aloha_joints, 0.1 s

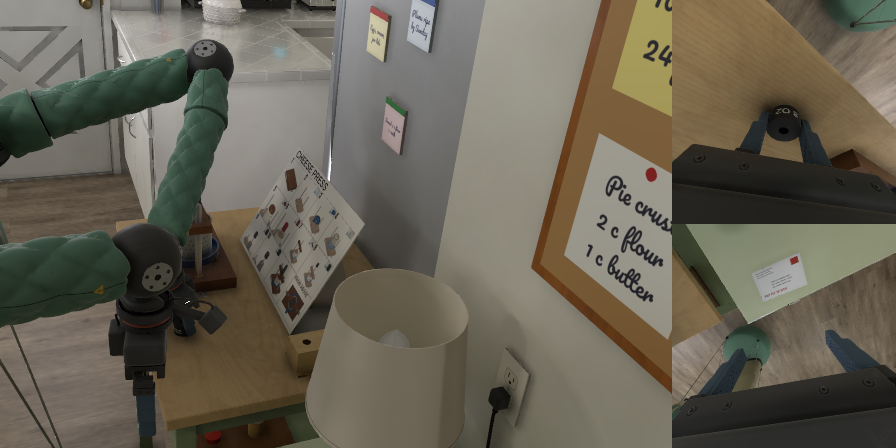R joints 20 115 -12 124 115 -85 26, 497 -549 303, 0 0 -100, 0 -100 0, 110. L joints 109 16 -120 129 -100 72 149, 526 -27 17, 21 16 -97, -59 80 0, 41. Torso joints 590. Base. Camera 564 -1275 968, 19 86 -48, 98 -17 9
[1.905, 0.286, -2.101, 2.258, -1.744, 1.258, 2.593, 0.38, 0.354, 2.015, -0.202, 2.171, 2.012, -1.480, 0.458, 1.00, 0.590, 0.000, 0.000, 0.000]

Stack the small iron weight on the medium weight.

[1.907, 0.287, -2.098, 2.258, -1.741, 1.260, 2.591, 0.01, 0.353, 2.014, -0.201, 2.171, 2.012, -1.480, 0.458, 1.00, 0.590, 0.000, 0.000, 0.000]
